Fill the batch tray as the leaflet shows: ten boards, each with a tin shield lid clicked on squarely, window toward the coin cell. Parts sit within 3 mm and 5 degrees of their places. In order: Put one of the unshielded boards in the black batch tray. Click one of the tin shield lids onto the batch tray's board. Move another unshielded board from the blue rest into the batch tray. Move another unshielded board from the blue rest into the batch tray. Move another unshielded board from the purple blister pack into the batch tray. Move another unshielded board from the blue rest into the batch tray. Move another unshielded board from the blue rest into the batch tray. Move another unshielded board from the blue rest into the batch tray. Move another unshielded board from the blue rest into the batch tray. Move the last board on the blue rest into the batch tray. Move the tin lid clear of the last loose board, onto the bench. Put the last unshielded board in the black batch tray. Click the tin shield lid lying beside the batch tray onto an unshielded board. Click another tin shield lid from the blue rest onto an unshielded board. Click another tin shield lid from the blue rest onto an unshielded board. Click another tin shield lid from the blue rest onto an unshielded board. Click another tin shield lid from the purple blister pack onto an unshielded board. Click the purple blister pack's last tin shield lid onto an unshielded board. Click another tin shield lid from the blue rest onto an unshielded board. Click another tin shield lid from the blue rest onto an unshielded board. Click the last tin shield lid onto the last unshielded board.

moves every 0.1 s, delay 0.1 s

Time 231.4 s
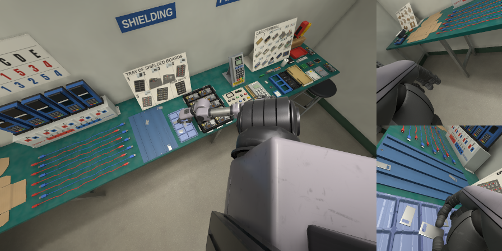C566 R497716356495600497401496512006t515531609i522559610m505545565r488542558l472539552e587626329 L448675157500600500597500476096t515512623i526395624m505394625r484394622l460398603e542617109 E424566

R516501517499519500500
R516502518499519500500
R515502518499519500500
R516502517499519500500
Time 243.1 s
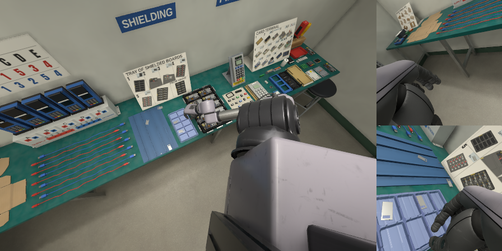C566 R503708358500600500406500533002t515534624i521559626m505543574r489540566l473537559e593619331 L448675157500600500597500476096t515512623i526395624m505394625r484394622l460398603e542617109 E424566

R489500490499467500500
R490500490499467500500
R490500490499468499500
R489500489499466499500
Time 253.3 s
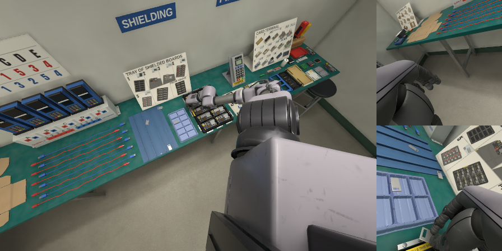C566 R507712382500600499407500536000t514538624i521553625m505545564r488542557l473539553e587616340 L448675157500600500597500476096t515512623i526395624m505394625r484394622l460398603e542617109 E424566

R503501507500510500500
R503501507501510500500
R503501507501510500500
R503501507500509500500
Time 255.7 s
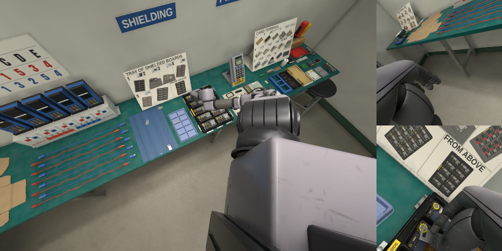C566 R514713397499600500451500587000t514538624i521553625m505545564r488542557l473539553e583623336 L448675157500600500597500476096t515512623i526395624m505394625r484394622l460398603e542617109 E424566

R503502507500509500500
R503502507500509500500
R503503507500510499500
R503504506500509499500
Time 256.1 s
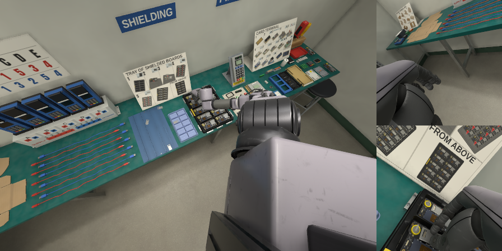C566 R515714400499600499464500593000t514538624i521553625m505545564r488542557l473539553e581625335 L448675157500600500597500476096t515512623i526395624m505394625r484394622l460398603e542617109 E424566

R502504505500507500500
R501503503501504500500
hold
R500500500
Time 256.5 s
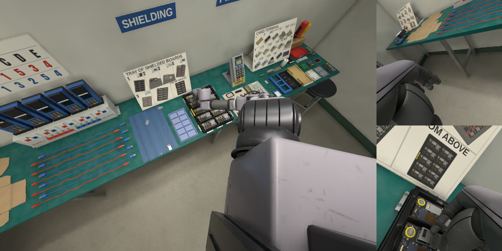C566 R516715402499600500473500596000t514538624i521553625m505545564r488542557l473539553e579627334 L448675157500600500597500476096t515512623i526395624m505394625r484394622l460398603e542618109 E424566

R501499501500500500500
hold
R500500500
R499501499
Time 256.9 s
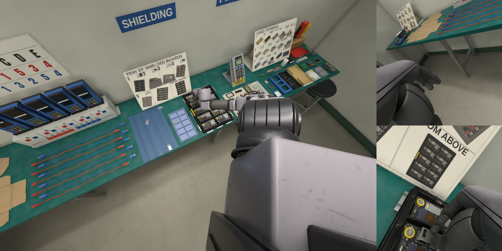C566 R516715402499600500473500596000t514538624i521553625m505545564r488542557l473539553e579626334 L448675157500600500597500476096t515512623i526395624m505394625r484394622l460398603e542617109 E424566

R499504499
R499507499499500499500
R500508499
R500506499
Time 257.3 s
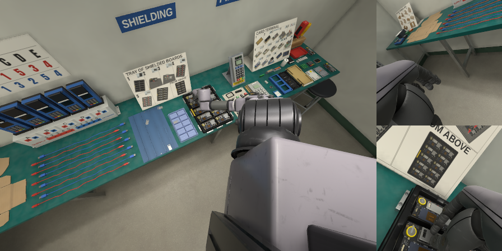C566 R515717401500600499473501596000t514538624i521553625m505545564r488542557l473539553e577628333 L448675157500600500597500476096t515512623i526395624m505394625r484394622l460398603e542617109 E424566

hold
R500501500
R501503500
R501505499
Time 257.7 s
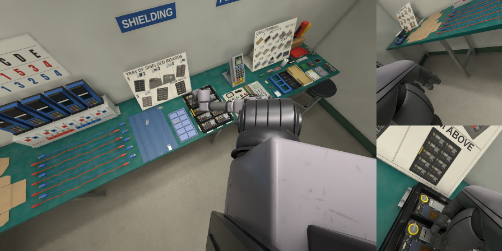C566 R516719401500600499473501596000t514538624i521553625m505545564r488542557l473539553e577629333 L448675157500600500597500476096t515512623i526395624m505394625r484394622l460398603e542617109 E424566

R502507497
R503509496
R505512495
R505514494
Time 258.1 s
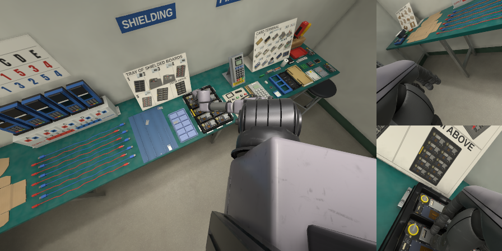C565 R515719401500600500472500596000t514537624i521552625m505545564r488542557l473539553e577630332 L448676157500600500597500476096t515512623i526395624m505394625r484394622l460398603e542618109 E424566

R506515493
R507517491
R507518491
hold
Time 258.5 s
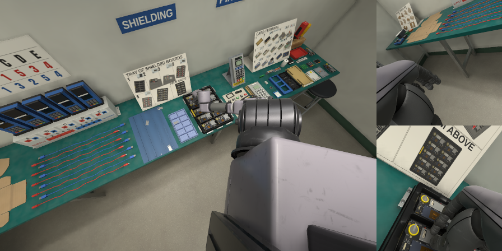C565 R515719401500600500472500596000t513537624i521552625m505545564r488542557l473539553e577630331 L448676157500600500597500476096t515512623i526395624m505394625r484394622l460398603e542618109 E424566

hold
R507517492l500501499
R506513493t502506498i500498499m500499502r500500502l500500501
R504509495t502501499i501504500m500499507r500499505l500499505
R502504497t502496500i501508501m500499508r500500506l500499507
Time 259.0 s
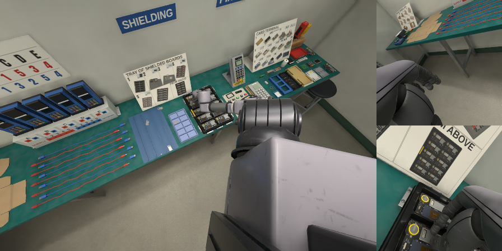C565 R516719401500600500472500596000t514537624i521553624m505544567r488541560l473538554e577630332 L448676157500600500597500476096t515512623i526395624m505394625r484394622l460398603e542618109 E424566

R501499499i501508501m500500507r500499506
R501493501t501494501i501508502m500500504r500499504l500500503
R502488502t500495501
R505486503i500505501
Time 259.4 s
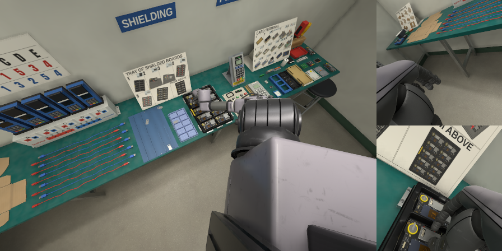C566 R516716402500600499473501596005t515532624i522561626m505543574r489540566l473538560e579627334 L448675157500600500597500476096t515512623i526395624m505394625r484394622l460398603e542617109 E424566

R509488502t499500500i500499500
R506493501t500501500
R502498501
Rt500501500
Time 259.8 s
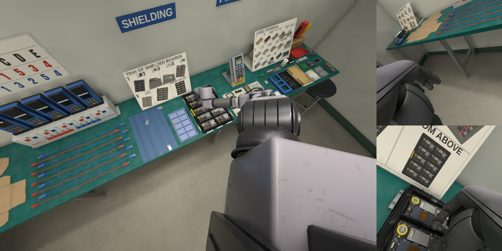C566 R518713402500600499473501596004t515532625i522561626m505543574r489540566l473538560e582623337 L448675157500600500597500476096t515512623i526395624m505394625r484394622l460398603e542617109 E424566

hold
R500499500
R499493498
R496487495
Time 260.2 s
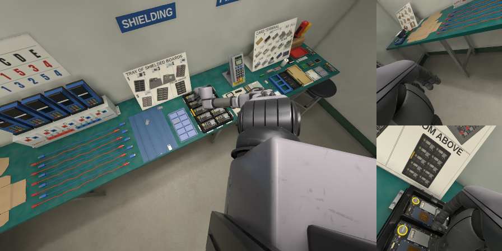C566 R518712402500600499473501596004t515533624i522560626m505543574r489540566l473538560e583622337 L448675157500600500597500476096t515512623i526395624m505394625r484394622l460398603e542617109 E424566

R486487486498500499500
R476492475495500498500
R469496467494500497500
R468498465494499496500
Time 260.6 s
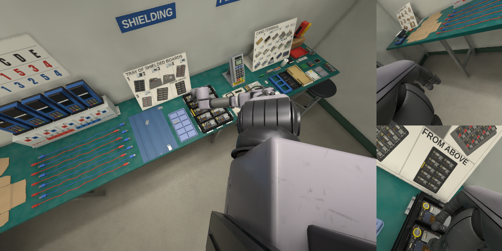C566 R510708392503600494473507596004t515533624i522560626m505543574r489540566l473538560e581623336 L448675157500600500597500476096t515512623i526395624m505394625r484394622l460398603e542618109 E424566

R466499464494499497500
R466500465493499497500
R467502465493500497500
R467503465494500497500
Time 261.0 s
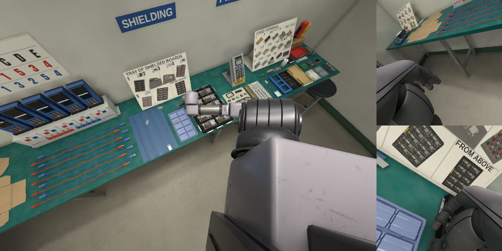C566 R495708376508599485472517595004t515533624i522560626m505543574r489540566l473538560e572635327 L448675157500600500597500477096t515512623i526395624m505394625r484394622l460398603e542618109 E424566

R469505466494499497500
R470506468495499497500
R478507477496500498500
R486508486497500499500
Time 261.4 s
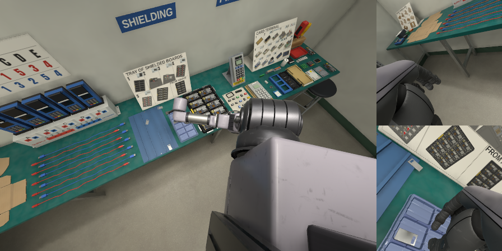C566 R483710363511597477473525593004t515533624i522560626m505543574r489540566l473538560e559644317 L448675157500600500597500477096t515512623i526395624m505394625r484394622l460398603e542618109 E424566

R494505493
R498502498
hold
hold
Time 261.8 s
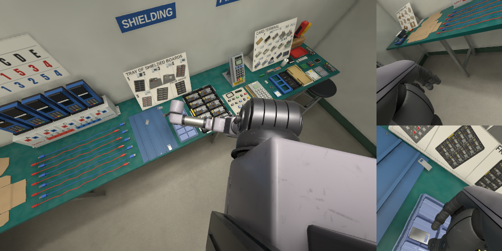C566 R482712361512596476473526593004t515533624i522560626m505543574r489540566l473538560e557645315 L448675157500600500597500476096t515512623i526395624m505394625r484394622l460398603e542617109 E424566

R501502496503499501500t500499500i500501500
R502504491506499503500t500495500i500505500
R504508486508499504500t500494500i501506500
R504510485509499505500t500495500
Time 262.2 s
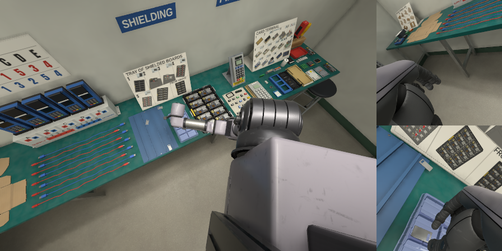C566 R482713358509598484471518594010t515529625i522564626m505543574r489540566l473538560e560647309 L448675157500600500597500476096t515512623i526395624m505394625r484394622l460398603e542617109 E424566

R503511487508499505500
R502512491506499503500
R501512495
R500510498501500501500
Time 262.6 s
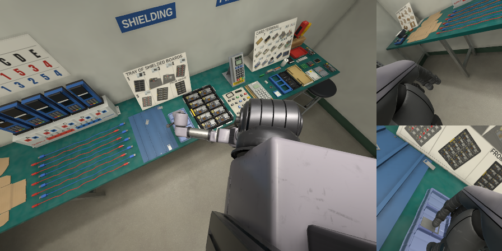C566 R483718354505600492469509595013t515527624i522566626m505543574r489540566l473538560e562649302 L448675157500600500597500476096t515512623i526395624m505394625r484394622l460398603e542618109 E424566

hold
R500502501
R499502502
R498501504
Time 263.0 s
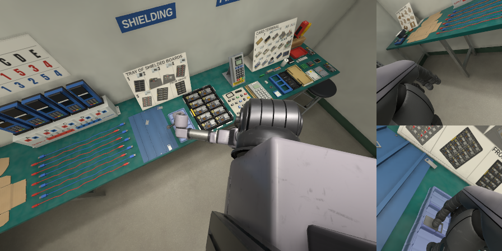C566 R483719355504600493469508595012t515527624i522564625m505543574r489540566l473538560e561649301 L448675157500600500597500476096t515512623i526395624m505394625r484394622l460398603e542618109 E424566

R498501505i500503500
R498501505i500504501
R499501503
Ri500505501
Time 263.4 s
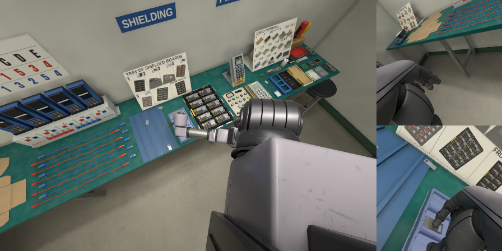C566 R482719357504600493469508595012t515527624i522565625m505543574r489540566l473538560e560649303 L448675157500600500597500476096t515512623i526395624m505394625r484394622l460398603e542617109 E424566

hold
hold
hold
Ri500504501
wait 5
Ri500502501
hold
hold
hold
Ri500502500
hold
hold
R501498499
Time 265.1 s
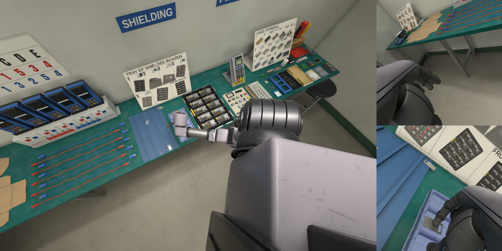C566 R482719357503600493469508595013t515526624i522567626m505543574r489540566l473538560e560649303 L448675157500600500597500476096t515512623i526395624m505394625r484394622l460398603e542617109 E424566

R501494499t500502500i500499500
R500490504502500501500t500505500i499494500
R500489509504500502500t500505500
R500492512504500502500t500504500i499494500
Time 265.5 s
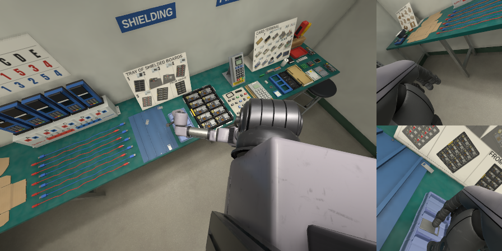C566 R482716358502600496469505595008t515530625i522563626m505543574r489540566l473538560e562648304 L448675157500600500597500476096t515512623i526395624m505394625r484394622l460398603e542617109 E424566

R499496511504500502500t501510497i499489496m500500499r500500499l500500499
R499499507503500501500t500501500i500498500m500501500r500500501l500499500
Rr500500501
Rm500500501
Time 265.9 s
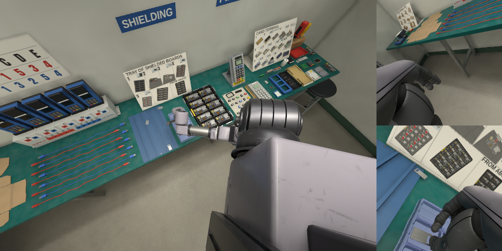C566 R482715362501600500469501595002t515534624i521559625m505544574r489540566l473537560e562648305 L448675157500600500597500476096t515512623i526395624m505394625r484394622l460398603e542617109 E424566

hold
R499501500l500501500
R496506499
R493512498501500501500
R494513498
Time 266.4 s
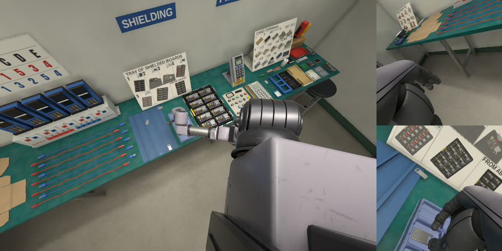C566 R481716361501600500469500595004t515533624i522560626m505544575r489540566l473538560e560648304 L448675157500600500597500476096t515512623i526395624m505394625r484394622l460398603e542618109 E424566

R498511498
R499506500
Ri500501500
hold
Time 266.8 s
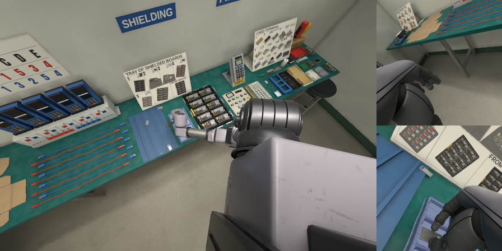C566 R479720361500600500469499595002t515534624i521558625m505544575r489540566l473538560e558649303 L448675157500600500597500476096t515512623i526395624m505394625r484394622l460398603e542618109 E424566

Rt500501500i500499500
Rt500504500i500496500
hold
Rt500505500i499496500
Rt500505500i499495500
Rt500504500
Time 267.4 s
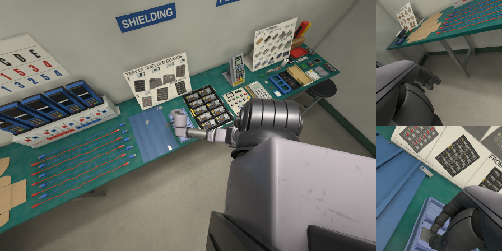C566 R479720361500600500469499595000t515537624i521554626m505544575r489540566l473538560e558649303 L448675157500600500597500476096t515512623i526395624m505394625r484394622l460398603e542618109 E424566

Rt501503499i500497499m500500499r500500499l500500499
Rt501507497i500495497m500500497r500500497l500500497
hold
R501497500m500500497r500500497l500500498
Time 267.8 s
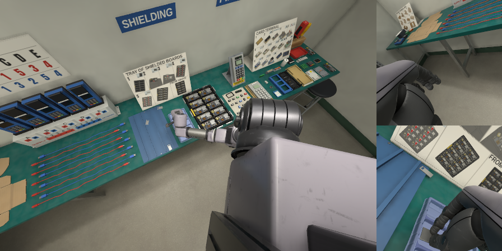C566 R479720361500600500469499595000t515538624i521553625m505544573r489540565l473538558e558649303 L448675157500600500597500476096t515512623i526395624m505394625r484394622l460398603e542617109 E424566

R501492500m500500497r500500497l500500498
R501486500
R500483500t501506498m500500497r500500497l500500498
R500489500
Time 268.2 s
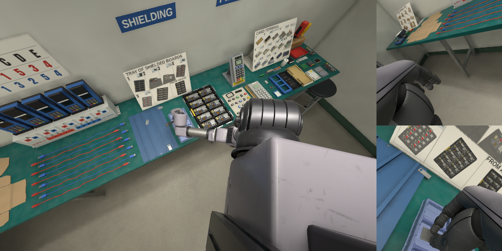C566 R480716361500600500469499595000t515538624i521554625m505544569r489540561l473538555e560648304 L448675157500600500597500476096t515512623i526395624m505394625r484394622l460398603e542617109 E424566

Rm500500497r500501497l500501498
hold
R500500500m500500497l500501498
hold
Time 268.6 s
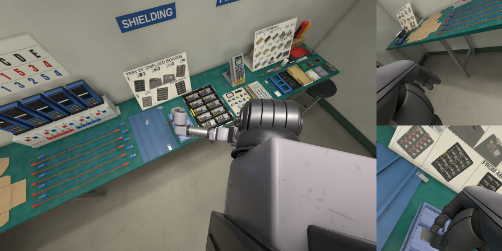C566 R480714361500600500469499595000t515538624i521554625m505544566r488541558l473539553e561648304 L448675157500600500597500476096t515512623i526395624m505394625r484394622l460398603e542617109 E424566

R502498500500497500500
R504497499500494500500
R506497499500491500500
R506497500500490500500
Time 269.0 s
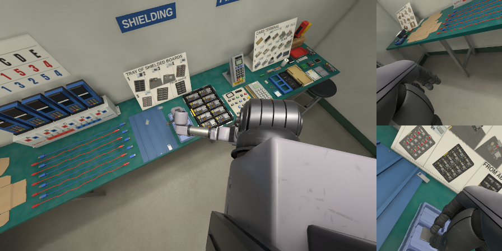C566 R481713361500600500463499593000t515538624i521554625m505544564r488541558l472539552e564647306 L448675157500600500597500476096t515512623i526395624m505394625r484394622l460398603e542617109 E424566

R507498500500490500500
R506499500500490500500
R506499499499490500500
R506499499499490500500
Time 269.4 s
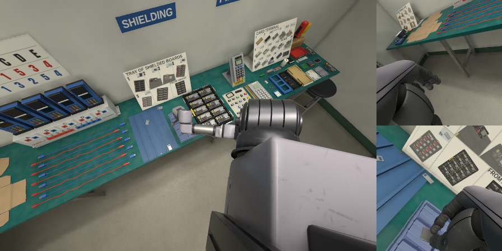C566 R483712361500600500450500586000t515538624i521554625m505544564r488541558l472539552e570645309 L448675157500600500597500476096t515512623i526395624m505394625r484394622l460398603e542617109 E424566

R507499500500490500500
R507499499500490500500
R507499499500490500500
R506499499500491500500
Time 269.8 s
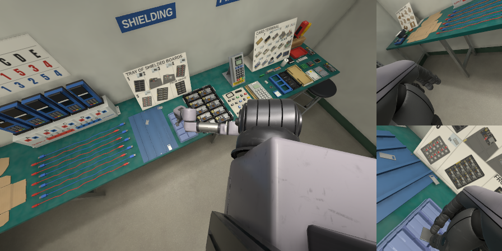C566 R486712360500600500437500578000t515538624i521554625m505544564r488541558l472539552e576641312 L448675157500600500597500476096t515512623i526395624m505394625r484394622l460398603e542617109 E424566

R506499500500491500500
R506500499500490500500
R507500499500490500500
R507499499499490500500
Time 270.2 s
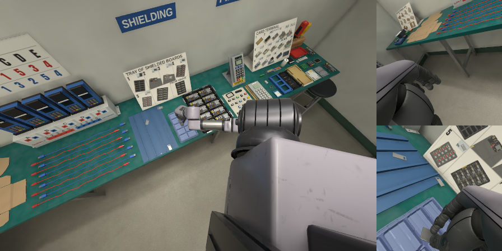C566 R489712360500600501427500568000t515538624i521554625m505544564r488541558l472539552e580638315 L448675157500600500597500476096t515512623i526395624m505394625r484394622l460398603e542617109 E424566

R507499500499490500500
R506499500500490501500
R506500499500490501500
R506500499500490500500
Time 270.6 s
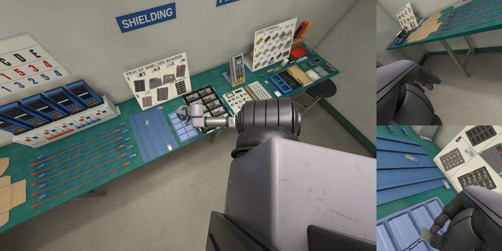C566 R492711360500600500417500556000t515538624i521554625m505544564r488541558l472539552e584634319 L448675157500600500597500476096t515512623i526395624m505394625r484394622l460398603e542617109 E424566

R506500500500490500500
R507500500500490500500
R507500499500490500500
R507499499500490500500
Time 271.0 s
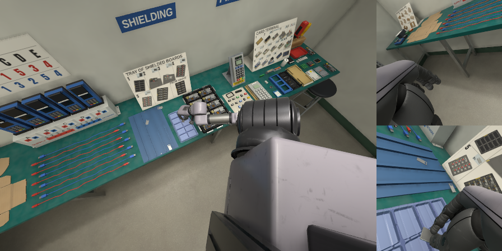C566 R495712359500600501410500543000t515538624i521554625m505544564r488541558l472539552e587630323 L448675157500600500597500476096t515512623i526395624m505394625r484394622l460398603e542617109 E424566

R506499499499490500500
R507500500499490500500
R506500500500490500500
R506500499500491500500
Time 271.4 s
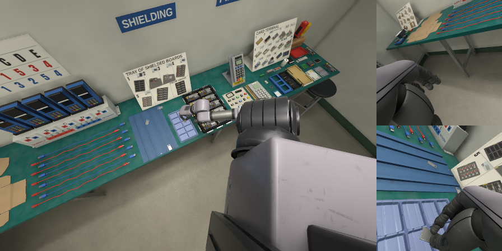C566 R497711359500600500404500529000t515538624i521554625m505544564r488541558l472539552e589625328 L448675157500600500597500476096t515512623i526395624m505394625r484394622l460398603e542617109 E424566

R506499499500491500500
R507500499500490500500
R507500500500490500500
R507500500500490499500
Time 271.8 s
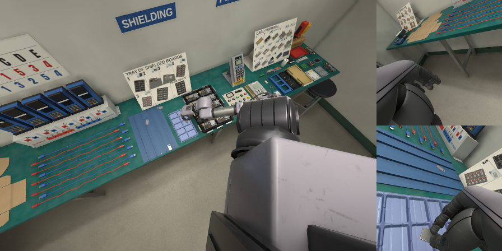C566 R500711359500600501401499515000t515538624i521554625m505544564r488541558l472539552e590621332 L448675157500600500597500476096t515512623i526395624m505394625r484394622l460398603e542617109 E424566

R506499499500490499500
R506500499499490500500
R506500499499490500500
R506500500500490500500
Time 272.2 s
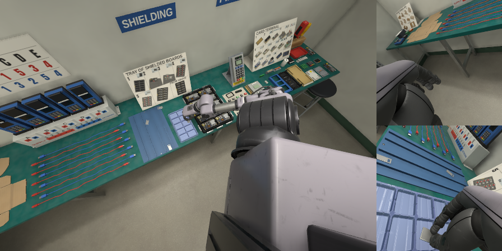C566 R503711358500600500400500500000t515538624i521554625m505544564r488541558l472539552e590616337 L448675157500600500597500476096t515512623i526395624m505394625r484394622l460398603e542617109 E424566

R506500499500490500500
R507500499500490500500
R507499500499490500500
R507499500499490500500
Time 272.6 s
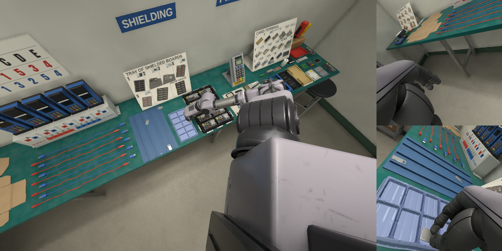C566 R506711358500600501401500485000t515538624i521554625m505544564r488541558l472539552e589611342 L448675157500600500597500476096t515512623i526395624m505394625r484394622l460398603e542617109 E424566

R506500500500490500500
R506500499500490499500
R506500499500490499500
R506500499500490500500
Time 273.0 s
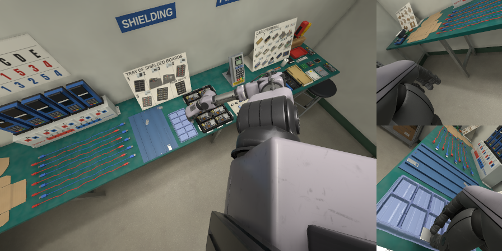C566 R508711358500600500404500470000t515538624i521554625m505544564r488541558l472539552e587608346 L448675157500600500597500476096t515512623i526395624m505394625r484394622l460398603e542617109 E424566

R506500499499490500500
R506500500499490500500
R506500500500490500500
R507500499500490500500
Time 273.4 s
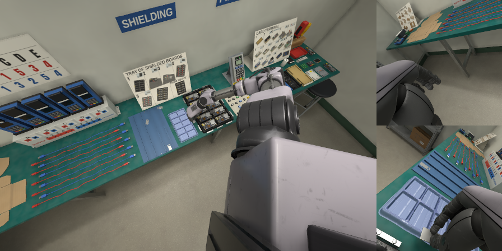C566 R511711358499600500410499457000t515538624i521554625m505544564r488541558l472539552e585605349 L448675157500600500597500476096t515512623i526395624m505394625r484394622l460398603e542617109 E424566

R507500499500490499500
R506500500500490499500
R506500499500490500500
R507500499499490500500
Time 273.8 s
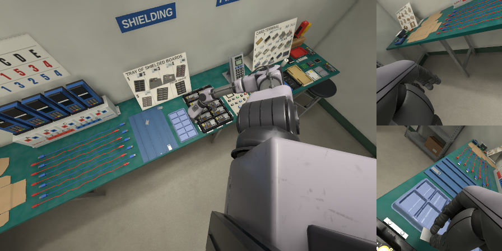C566 R514711357500600501418500443000t515538624i521554625m505544564r488541558l472539552e583605350 L448675157500600500597500476096t515512623i526395624m505394625r484394622l460398603e542617109 E424566

R507500500500490500500
R506500500500490500500
R506501499500490499500
R506501499500491499500
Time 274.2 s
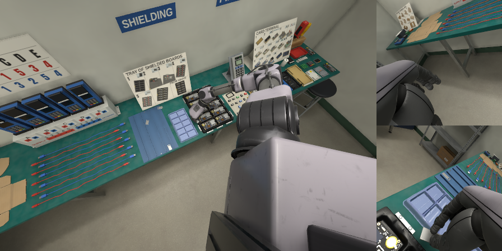C566 R517711357500600500427500432000t515538624i521554625m505544564r488541558l472539552e582605350 L448675157500600500597500476096t515512623i526395624m505394625r484394622l460398603e542617109 E424566

R506500499500491500500
R507500500500490500500
R507500500500490500500
R506501499499491500500
